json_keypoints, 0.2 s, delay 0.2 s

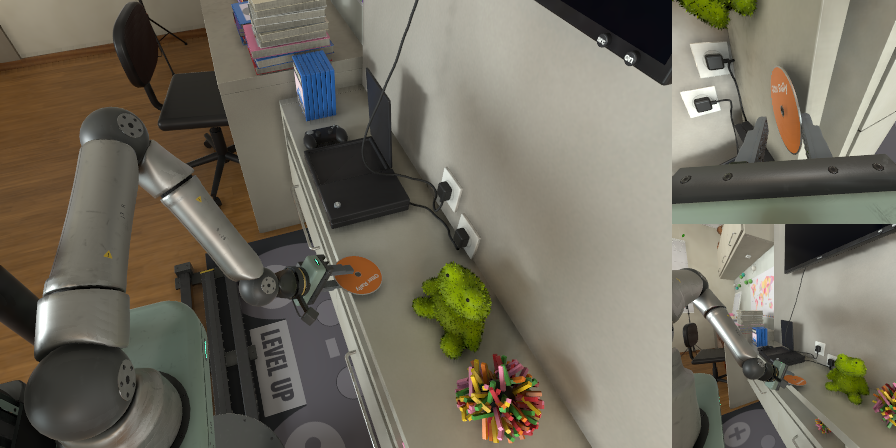R 440 256 37, 82 22 -53, -51 -14 -85, 36. Base. Camera 314 -261 854, 14 63 -76, 96 -26 -4
{"arm": {"points": [341.8, 229.6, 100.7, 454.4, 259.8, 60.8, 425.5, 252.1, 13.1]}, "base": [0.0, 0.0, 0.000]}

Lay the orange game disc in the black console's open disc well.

{"arm": {"points": [348.3, 231.1, 122.7, 461.0, 261.2, 82.9, 432.1, 253.4, 35.1]}}
